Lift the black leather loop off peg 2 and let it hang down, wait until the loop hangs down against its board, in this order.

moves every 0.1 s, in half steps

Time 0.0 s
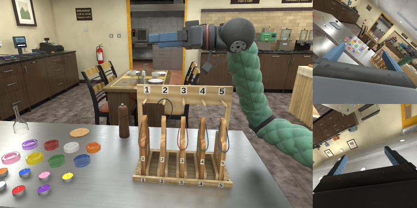C520 R500506398402507521478485404110e618594443 L418527260479507597589461522110e490605133

R502496497 L502498497
hold
hold
R500498493496500499500
R499500492491500498500
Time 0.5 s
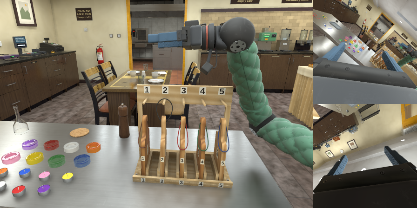C520 R500507398402508521478483404110e618593444 L418527260479507597589461522110e490605132

R498500489488500499500
R495502486487500498500
R495504484484500498500
R493504482480500497500
R493506482476500495500
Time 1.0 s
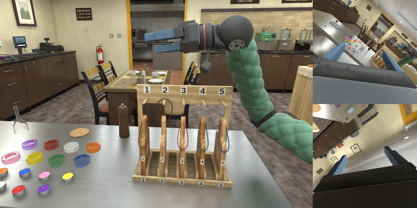C520 R498508395403514519477468408110e619588444 L418527260479507597589461522110e490605132

R493508480475502494500
R493510480472504494500
R493512480469506494500
R492514481468506493500
R493516482463508492500
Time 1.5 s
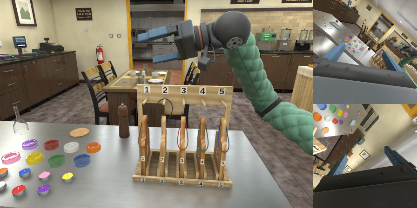C520 R495513390405525518471445422110e623575446 L418527260479507597589461522110e490605132

R495518484462512491500
R496520485462514491500
R498522486459516492500
R500524490459518492500
R500524493457522490500e529418492
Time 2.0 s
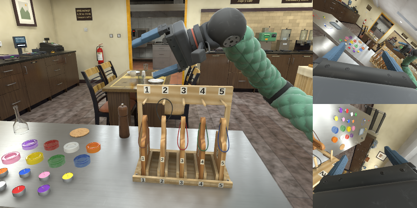C520 R493520387410539520456423454110e629559445 L418527260479507597589461522110e490605133

R504526495456526492500e531414488
R508526499456528492500e532414484
R510526503456530492500e530418483
R512526507456534495500e531416478
R516526509458538496500e530418477
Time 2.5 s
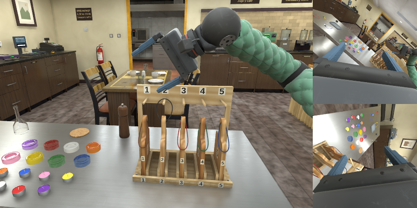C520 R495528388420554526445416503110e637540442 L418527260479507597589461522110e490605133

R519526512458540496500e528418473
R522524514458544496500e526418472
R525522516460544497500e524424471
R526520519463544500500e523428470
R527518520464546501500e521430468
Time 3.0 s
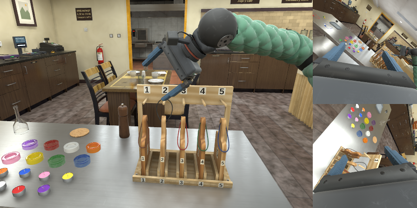C520 R500535393433566533457429555110e646521435 L418527260479507597589461522110e490605133

R529516522466548502500e520434467
R530514523469548502500e517438468
R535512524470548503500e518440466
R535512524472548504500e517444468
R533510522474546505500e514448468
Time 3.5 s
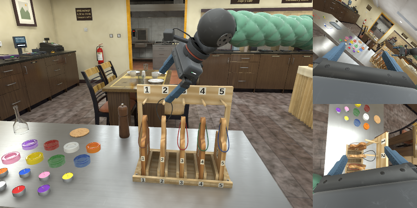C520 R508539400447575540491448585110e655506425 L418527260479507597589461522110e490605133

R532508521478544506500e511452468
R533504520480544507500e510456470
R534504518481542506500e509460472
R532502517482538507500e508462473
R528500516485534506500e505468476
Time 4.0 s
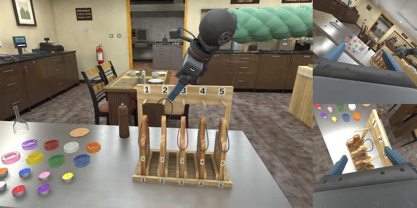C520 R517541405458580544529466589110e661496417 L418527260479507597589461522110e490605133

R526500515488532506500e500472480
R524500511491528506500e499474482
R523498510492524504500e496476485
R518498509493520502500e494482488
R514498505495516504500e492486491
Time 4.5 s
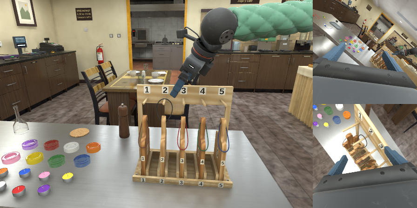C520 R522542409465582546550475583110e665490411 L418528260479507597589461522110e490605133

R510498503498512503500e492488494
R509496502499508502500e490490497
Re487492500
hold
hold
hold
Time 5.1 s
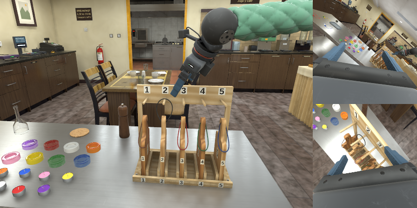C520 R523542410467582547555476580110e665488409 L418527260479507597589461522110e490605133

hold
hold
R505492496
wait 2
R502496497
hold
R502498497500500500460
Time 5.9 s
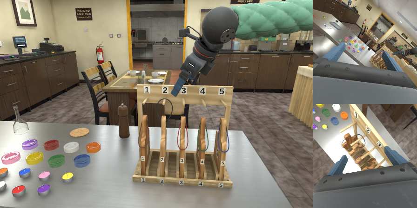C520 R523542409467582547555476580110e666488409 L418527260479507597589461522110e490605133

R500500500500500500460
R498504503500500500460
R494512508
R492518511
R489522514
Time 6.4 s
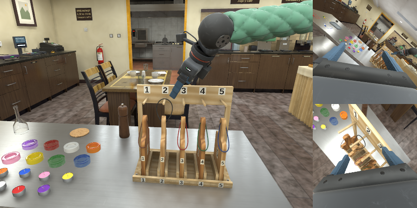C520 R521546412467582547555476580086e664489411 L418527260479507597589461522110e490605133

R488524516499500502460
R488524516499500502460
R491526516500500500463
R491526516
R489526514 L502496497
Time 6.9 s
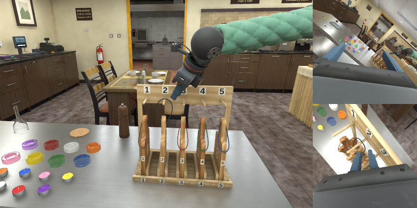C520 R518554417467582546555477581020e660492414 L418527260479507597589461522110e490605133

R489526514
R489526514
R490526513
R492524514
R494518511
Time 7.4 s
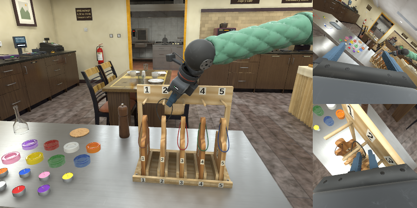C520 R514562421467582546555477581020e656495418 L418527260479507597589461522110e490605133

R495512506
hold
hold
hold
hold
R503496500502500501480
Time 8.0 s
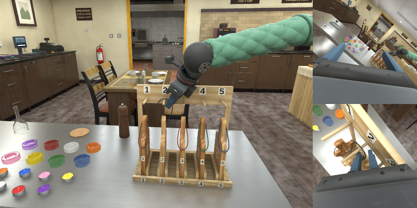C520 R514563422467582546555477581020e655496419 L418527260479507597589461522110e490605133

hold
R502496497500500500500
hold
hold
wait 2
R502494494502496497500
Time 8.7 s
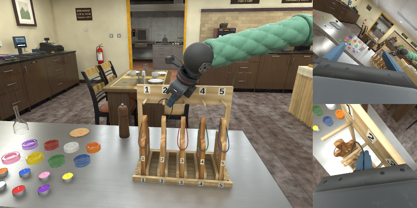C520 R514563422467582546555477580001e655496419 L418527260479507597589461522110e490605133

R503492490505494494500
R502488481508488489500e473478492
R502486474513482482500
R501486468516478479500
R501488466515476476500
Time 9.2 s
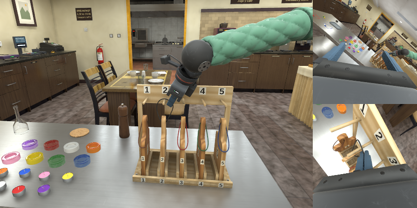C520 R514561417471582550540463584001e651490416 L418527260479507597589461522110e490605133

R499492464514476475500
R499496464514476475500
R499500464514476475500
R499504464513476472500
R499508464512476474500
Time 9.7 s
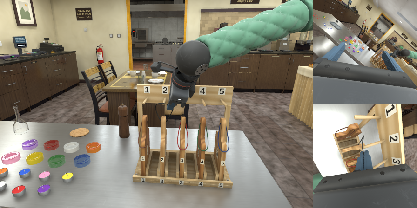C520 R513561408479581555510446584001e642481411 L418527260479507597589461522110e490605133

R498510466510476473500
R500514470509476472500e441498508
R499518472509476472500e440516523
R500522477508476473500e440506513
R500524477508478473500e439488494
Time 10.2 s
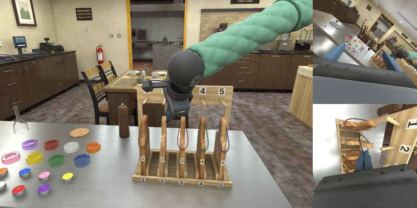C520 R512566401487581558476441577001e631480412 L418527260479507597589461522110e490605133

R501524478506478472500e437482487
R500528480504478471500e438486489
R500528487504476471500e439490491
R500530493504476471500e441496495
R501530498502478471500e444524521
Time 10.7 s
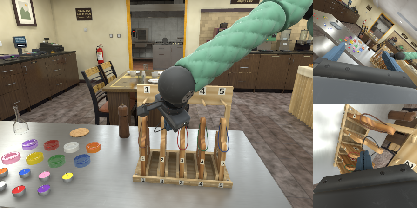C520 R511574397497580560445448566001e619477410 L418527260479507597589461522110e490605133

R502530501502478471500e449542534
R502530504500478473500e452530521
R504528505500478473500
R502518504500484477500
R503510502501490486500
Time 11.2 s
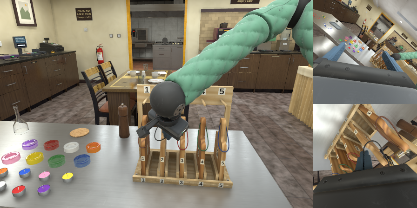C520 R511583398505580560423465553001e611483414 L418527260479507597589461522110e490605133

R502504501499494494500
hold
R503496500500500500500
hold
hold
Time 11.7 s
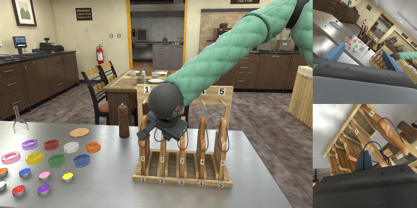C520 R511584398506580560420468551001e610483414 L418527260479507597589461522110e490605133

R502496497500500500537
hold
hold
hold
hold
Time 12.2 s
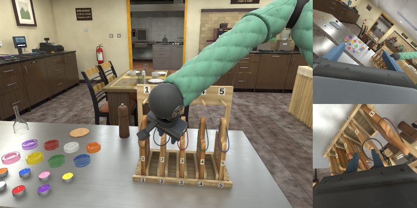C520 R511584398506580560420468551038e611483414 L418527260479507597589461522110e490605133

hold
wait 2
R502494497
R500486493
R499474484
R498456473
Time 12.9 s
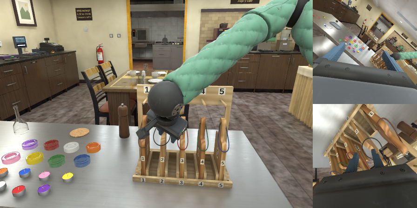C520 R511581397506580560420468551038e611482413 L418527260479507597589461522110e490605133

R497438468
R494422465
R491416468e492492491
R491422476e488510509
R493432482e487502500
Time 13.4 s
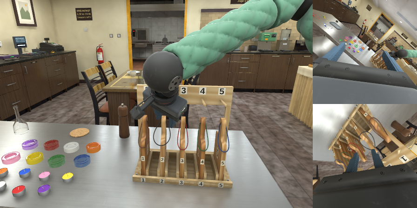C520 R509563389506580560420468551038e613478411 L418527260479507597589461522110e490605133

R495446486
R497466490
R499484494
hold
hold
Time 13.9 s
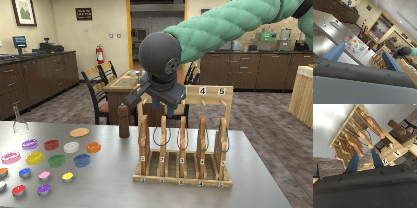C520 R507555387506580560420468551038e613476409 L418527260479507597589461522110e490605133

hold
R504496498
hold
hold
R504496498
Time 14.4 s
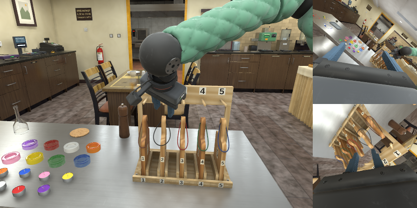C520 R507555387506580560420468551038e614477409 L418527260479507597589461522110e490605133

hold
hold
hold
hold
hold
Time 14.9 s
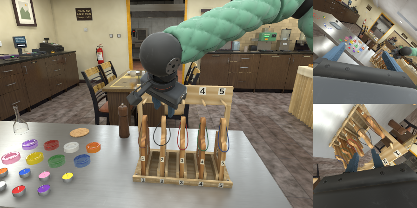C520 R508555387506580560420468551038e614477409 L418527260479507597589461522110e490605133

hold
hold
hold
hold
hold
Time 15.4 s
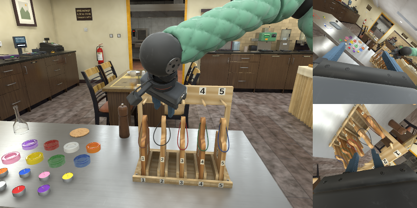C520 R508555387506580560420468551038e614477409 L418527260479507597589461522110e490605133

hold
hold
hold
hold
hold
